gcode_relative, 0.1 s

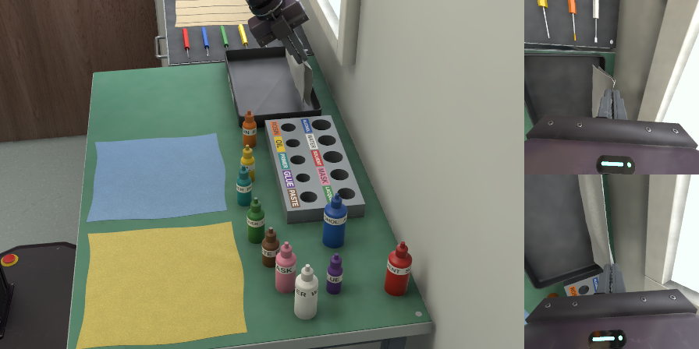R 695 2 942, 50 0 -87, 87 0 50, 2. L 695 202 941, 49 -1 -87, 87 0 49, 2. Base. Camera 459 -1223 1610, 10 78 -62, 99 -13 -1

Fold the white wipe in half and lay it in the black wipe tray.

T1 G91 G1 X1.6 Y0.2 Z-1.9 A0.0 B0.0 C0.0 S3.1
T2 G91 G1 X1.7 Y-0.1 Z-1.2 A0.0 B0.0 C0.0 S3.5
